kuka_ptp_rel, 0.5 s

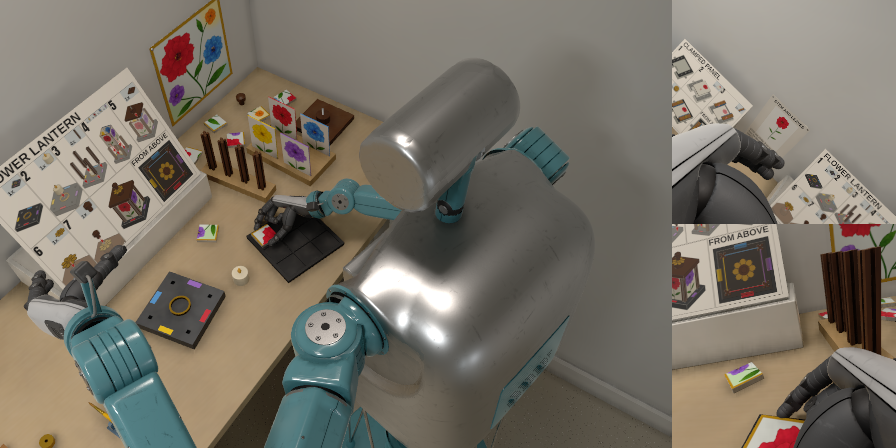R joints 23 10 -33 73 45 -27 35, 532 -4 25, 7 79 -61, 100 -10 -1, 30, tips 16 15 124, 15 74 126, 6 45 62. L joints 88 125 -41 126 114 -60 103, 317 429 575, 69 -64 -33, -55 -76 34, 96, tips 15 12 123, 21 -106 124, 4 -106 125. Torso joints 383. Base. Camera -256 510 1279, 44 -42 -80, -70 -71 -2

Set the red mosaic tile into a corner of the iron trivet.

R: GRIP(36.5)
R: SET_thumb({thumb_x 0.1, thumb_y -7.8, thumb_z 0.1})
R: SET_index({index_x -0.3, index_y 10.0, index_z 0.3})
R: SET_middle({middle_x 0.0, middle_y -0.5, middle_z 3.1})
